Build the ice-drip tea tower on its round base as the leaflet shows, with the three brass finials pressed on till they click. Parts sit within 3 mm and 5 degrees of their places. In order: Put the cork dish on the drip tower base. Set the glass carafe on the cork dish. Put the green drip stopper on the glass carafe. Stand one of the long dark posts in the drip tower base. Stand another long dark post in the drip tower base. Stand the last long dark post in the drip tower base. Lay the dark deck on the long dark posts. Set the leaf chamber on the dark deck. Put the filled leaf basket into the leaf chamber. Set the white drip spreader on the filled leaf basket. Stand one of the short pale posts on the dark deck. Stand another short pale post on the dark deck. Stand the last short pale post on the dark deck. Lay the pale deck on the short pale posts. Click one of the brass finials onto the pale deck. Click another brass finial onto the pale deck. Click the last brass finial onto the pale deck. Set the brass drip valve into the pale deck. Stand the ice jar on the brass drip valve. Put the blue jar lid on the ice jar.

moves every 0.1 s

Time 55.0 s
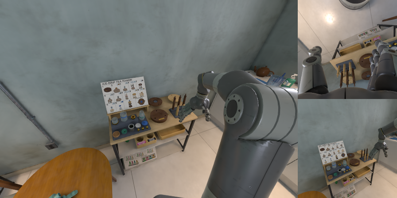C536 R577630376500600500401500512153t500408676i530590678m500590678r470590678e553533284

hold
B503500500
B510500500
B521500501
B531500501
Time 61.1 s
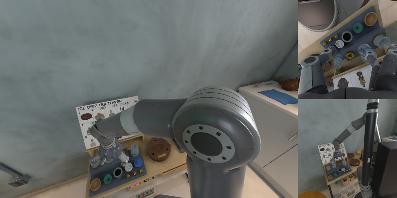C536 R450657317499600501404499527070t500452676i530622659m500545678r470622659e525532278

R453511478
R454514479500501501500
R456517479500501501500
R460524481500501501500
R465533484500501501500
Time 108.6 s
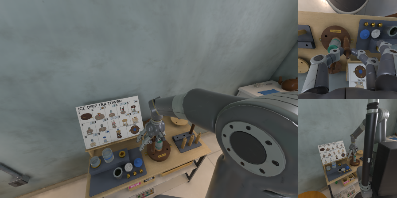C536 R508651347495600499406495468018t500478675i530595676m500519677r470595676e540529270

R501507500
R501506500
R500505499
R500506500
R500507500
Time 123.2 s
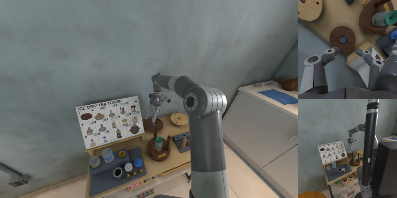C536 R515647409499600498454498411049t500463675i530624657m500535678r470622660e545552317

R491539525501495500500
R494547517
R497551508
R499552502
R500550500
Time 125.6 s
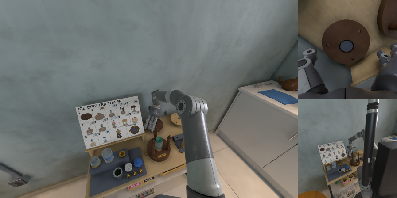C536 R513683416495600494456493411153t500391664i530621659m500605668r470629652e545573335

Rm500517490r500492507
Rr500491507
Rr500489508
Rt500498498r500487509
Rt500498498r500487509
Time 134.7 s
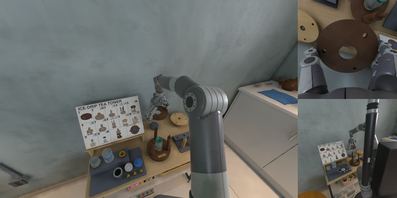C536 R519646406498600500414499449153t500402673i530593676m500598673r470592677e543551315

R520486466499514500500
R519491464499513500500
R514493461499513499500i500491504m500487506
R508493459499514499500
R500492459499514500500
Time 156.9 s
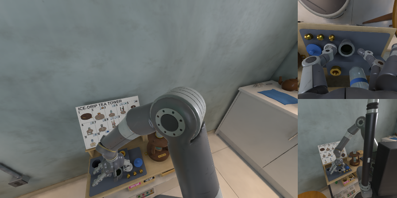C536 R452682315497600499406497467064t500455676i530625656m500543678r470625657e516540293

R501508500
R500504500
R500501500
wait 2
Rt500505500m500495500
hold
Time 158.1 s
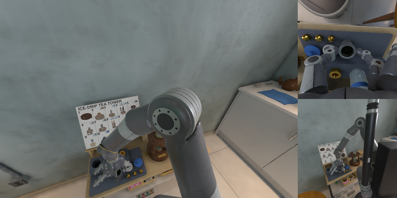C536 R452685315497600499406497467051t500462676i530625656m500536679r470625657e515541294

Rt500505499i500495504m500491498r500495504
Rt500509498i500493506m500485496r500493506
Rt500510498i500493506m500485496r500493506
R500495500t500511497i500492506m500484496r500492506
R501486500i500492506r500492506
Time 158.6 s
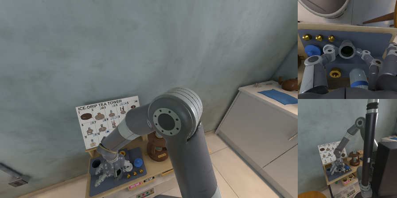C536 R452683315497600499406497467049t500462676i530615665m500534678r470615664e516541294

R504473502i500492506r500492506
R509461506i500492505r500492505
R516457511i500492505r500492505
R524458516i500492505r500492505
R530462521i500492505r500492505
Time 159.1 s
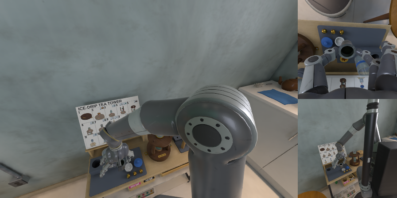C536 R460662321496600500406497467049t500463676i530603672m500534678r470603672e527533281

R535467524
R537469525
R538470525
R538470525
R538470526
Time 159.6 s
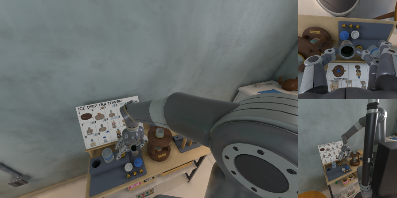C536 R481645334496600499406496467049t500463676i530599675m500534678r470599675e536528267

R538470526
R539470525
R539470526
R538470526
R538470526
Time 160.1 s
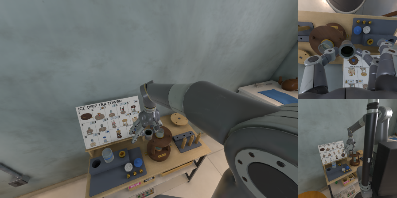C536 R502628348496600499406496467049t500463676i530599675m500534678r470599675e539528261

R538470525
R536479524
R534495523
R525508517
R512514508
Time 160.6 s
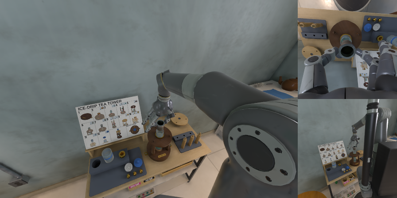C536 R518623359497600499406496467049t500463676i530599675m500534678r470599675e541528266

R502512501
R500507499
R500503500
R500501500
hold
hold
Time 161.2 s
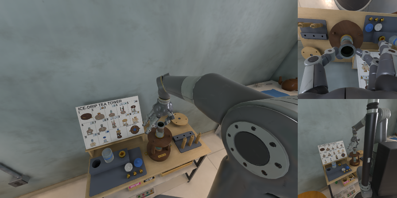C536 R519626359497600499406497467049t500463676i530599675m500534678r470599675e541528268

hold
R500500500
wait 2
R500503500
R500506500
R500507500
R500506500
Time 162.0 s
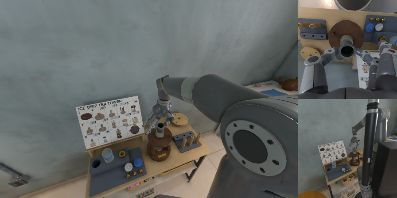C536 R519629359497600499406497467049t500463676i530599675m500534678r470599675e541528268

R500505500
R500506500
R500510500
R500514500
R500515500
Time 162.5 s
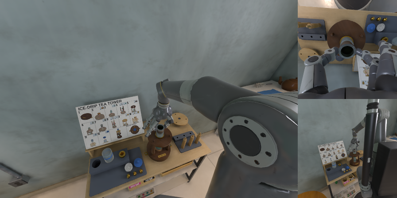C536 R519634360497600499406497467049t500463676i530599675m500534678r470599675e542529270

R500515499
R500513499
R500511500
R500507500
R500503500
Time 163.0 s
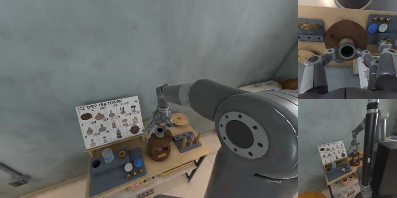C536 R518640359497600499406497467049t500463676i530599675m500534678r470599675e542529273

R500501500
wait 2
Rt500505499m500492498
Rt500499500m500499500
Rt500499500m500501500
Rt500497500m500503500
R500500500t500496500m500504500
Rt500493500i500507496m500507500r500507496
Rt500495500i500514491r500514491
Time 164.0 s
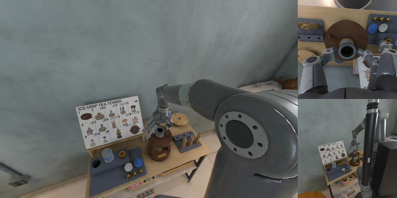C536 R518640359497600499406497467061t500457676i530602673m500541678r470602673e542529273

Ri500515491r500515491
Ri500515490m500501500r500515490
Ri500513490r500513490
Ri500507494r500507494
R500499500i500505496r500505496
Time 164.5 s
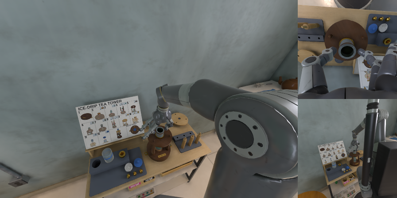C536 R518640359497600499406497467065t500455676i530621660m500543678r470621660e542529273

R500493500500499500500i500504496r500504496
R500485499500497500500
R494476496500495500500i500502498r500502498
R485468491500492500500
R474474484500490500500
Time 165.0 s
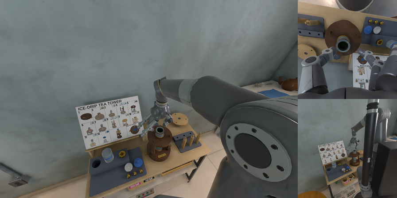C536 R514628357497600499409497458065t500455676i530625657m500543678r470625657e541528268

R464493476499489500500
R458509473499489500500
R457517474500489500500
R458520474500489500500
R459521474500489500500
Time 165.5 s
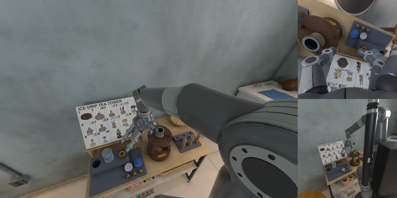C536 R491635342498600498420498440065t500455676i530625657m500543678r470625657e538528264

R459522474500489501500
R460524474500489501500
R463529476500489501500
R466534479500489501500
R473540483500489501500
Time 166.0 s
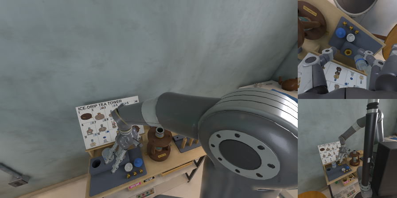C536 R470651329499600498435498424065t500455676i530625657m500543678r470625657e534530272

R481546488500489501500
R488549492500489501500
R494548497500490501500
R499540499500492501500
R501527500500494501500
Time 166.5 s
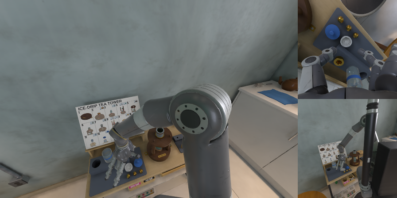C536 R465676326499600497450497413065t500455676i530625657m500543678r470625657e527537291

R501515501
R501507500501499501500
R501503500501499500500
hold
hold
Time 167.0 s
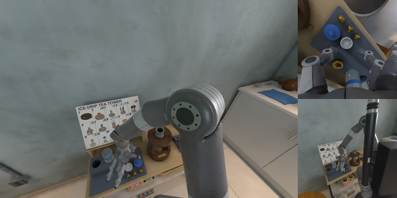C536 R465679326499600498452497412065t500455676i530625657m500543678r470625657e526538294

hold
R500500500
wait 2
R501507500
R501514499t500503500i500498502m500495499r500498502
R500518499t500502500i500501500m500498500r500501500
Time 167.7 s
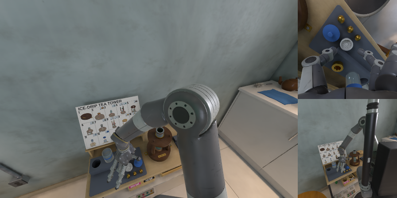C536 R466683326499600498452497412062t500456676i530624657m500541678r470624658e524539296

R500518500t500503500i500499501m500496500r500499501
R500516500t500501500i500500499m500500501r500500499
R500512500
R500510500i500503497m500501500r500503497
R500510500
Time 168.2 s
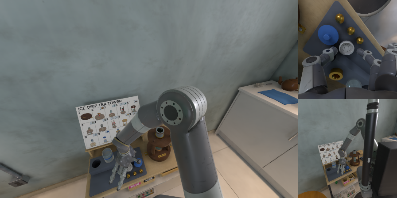C536 R465691326499600497452497412060t500457676i530621661m500540678r470621661e521543301

R500510500e494504504
R500508500e495503503
R500505500i500505496r500505496e497502502
Re499501501
Ri500502498r500502498
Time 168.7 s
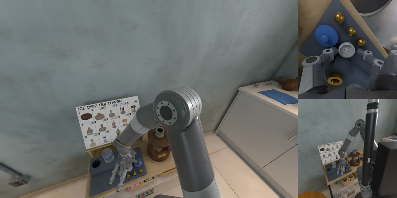C536 R465694326499600498452497412060t500457676i530625657m500540678r470625657e519545303

hold
R500501500
hold
Rt500504500m500496500
Rt500505500m500495500
Rm500495500
Rt500505500m500495500
Rt500505500m500495500
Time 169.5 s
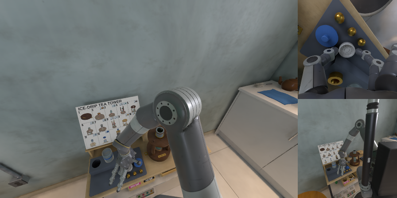C536 R465694326499600498452498412051t500460676i530625657m500534678r470625657e519545303

Rt500505500m500495500
Rt500505500m500495500
Rt500502499m500497499
Rt500505499i500496504m500493498r500496503
Rt500507498i500493506m500489497r500493506
R500499500i500493506r500492506
R500491499499501501500t500508499i500492506r500492506
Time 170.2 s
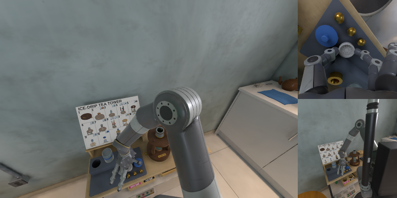C536 R466693326499600498452497412046t500462676i530618663m500531678r470617663e519545303

R500480500499503501500i500492506r500492506
R501466500500506500500i500492506r500492505
R500455500500508500500i500492505r500492505
R501449500500509500500i500492505r500492505
R502448502499510500500i500493504r500492505
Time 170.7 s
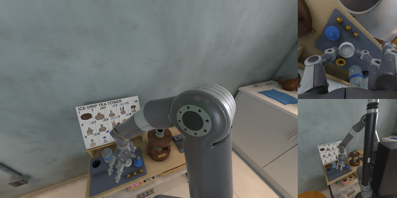C536 R466671326497600498441497420046t500462676i530606671m500531678r470605671e527536289

R506448505499511499500i500493504r500492505
R513450508499510499500r500492504
R520453513499510500500i500496502
R527458517499511500500
R534465522500510499500i500497501r500498501
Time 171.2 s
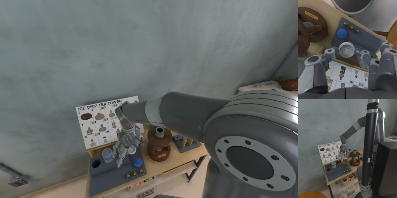C536 R476645332497600498426496433046t500462676i530599675m500531678r470596676e535529270

R538471525500510499500
R540475526499511499500i500497501
R542477526499511499500
R542478527500510499500
R542478527500510499500
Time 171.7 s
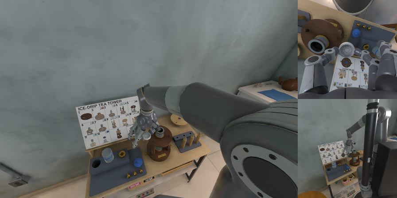C536 R499632347497600499414496449046t500462676i530596676m500531678r470595676e538528263

R542478527500510499500
R540481526500510499500
R536495523500510499500
R531510519500509500500
R518517512500506500500
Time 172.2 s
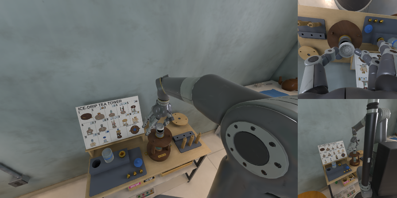C536 R518629359496600498406496465046t500462676i530596676m500531678r470595676e541528268

R506515504500504499500
R500510500
R499505499
hold
hold
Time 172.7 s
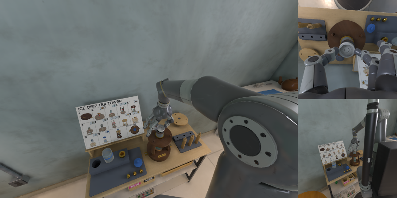C536 R519633360497600499406497467046t500462676i530596676m500531678r470595676e542529270

R500500500
hold
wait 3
R499503499
R498506499
R498507500
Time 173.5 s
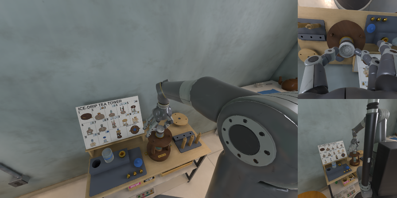C536 R518635359497600499405497467046t500462676i530596676m500531678r470595676e542529271

R499506500
R500505500
R500504500
hold
R501501500
R501502500
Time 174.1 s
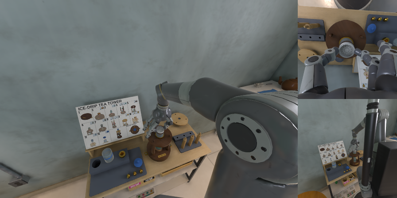C536 R518637359497600499406497467046t500463676i530596676m500531678r470595676e542529272

hold
R500501500
hold
Rt500505499i500499500m500493499
Rt500502500m500497500
Rt500499500i500501500m500501500
Rt500498500i500501500m500502500
Rt500496500m500503500
R500500500t500495500m500504500
Rt500493500i500514492m500508500r500514492
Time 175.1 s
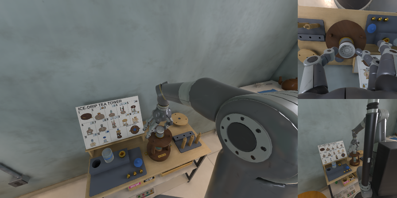C536 R518637359497600499406497467053t500459676i530596676m500535678r470595676e542529272

Rt500496500i500519489r500517491
Rt500498500i500519488r500519488
Ri500514490r500516489
Ri500511492r500512490
Rr500508493
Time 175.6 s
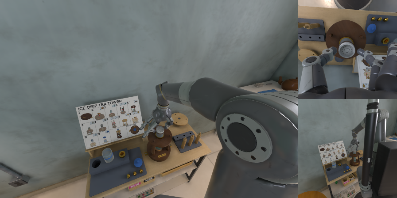C536 R518637359497600499406497467063t500456676i530620661m500542678r470622660e542529272

R500497500i500504497
R501490500500498500500r500503497
R504483500500496500500i500501499r500503497
R513476501500494501500r500503497
R524474501500492501500r500506495
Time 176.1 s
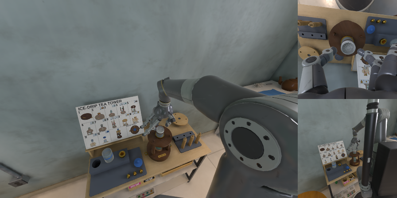C536 R521630360497600499408497462063t500456676i530624658m500542678r470618663e542529269

R536487502500491500500r500507494
R545504503499490500500i500502498r500507493
R548514503499490500500r500503497
R548516503500490500500r500502498
R546517502500490500500r500503497
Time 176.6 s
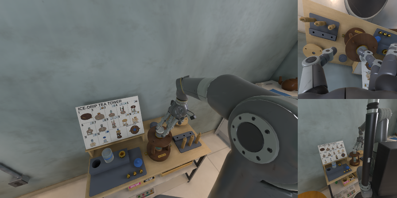C536 R544631361496600498417496445063t500456676i530623659m500542678r470622660e545529269

R545521503500490500500i500503497r500504496
R541528503500490500500
R534535502500490499500
R523539501500491499500r500503497
R513538501500492500500
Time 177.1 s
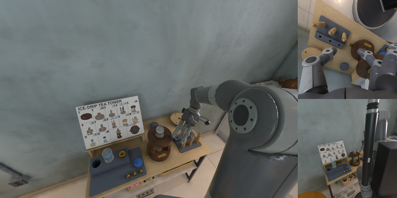C536 R565648362496600496429494430063t500456676i530622659m500542678r470621660e552531279

R506528501501494500500
R502517500501496499500r500503497
R500509499
R500504500
R500501500500500500500r500503497
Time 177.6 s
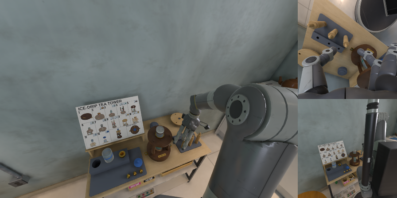C536 R567657362497600496434495425063t500456676i530622659m500542678r470620661e554533284

hold
R500500500r500503497
Rr500503497
Rr500503497
Rr500503497
hold
Rr500505496
R500501500t500504500i500502498m500496500r500509492
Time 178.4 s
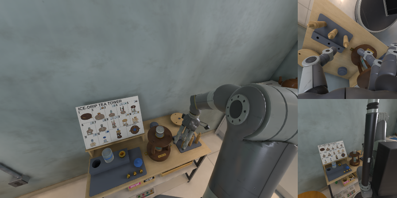C536 R567657362497600496434495425063t500456676i530622659m500542678r470618663e554533284

R500506500t500512500m500488500
R500511500t500512500m500488500
R500517500t500501500i500503497m500498500
R499521500t500505499i500502498m500493498r500503497
R500522500t500504500i500504497m500497500r500505496
